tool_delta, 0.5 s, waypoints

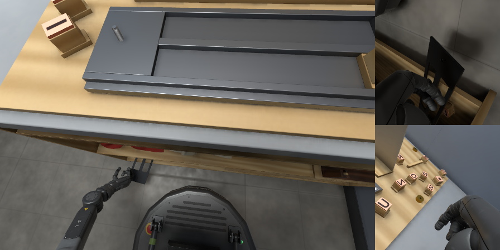R 401 31 60, -4 98 20, -10 -20 97, 25, tips 15 19 125, 15 74 125, 6 43 74, -10 40 66, -22 39 60. L -395 840 41, -25 53 81, -82 -56 11, 29, tips 15 -25 124, 24 -69 126, 6 -69 125, -10 -40 66, -22 -39 59. Base. Head 7 42. Camera 1006, -6 94 33, 100 6 0

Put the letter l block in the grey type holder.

R500500500500500500501t500500500i500499500m500500500r500501499l500500500 L487511527477536448501t500500500i500500500m500500500r500500500l500500500
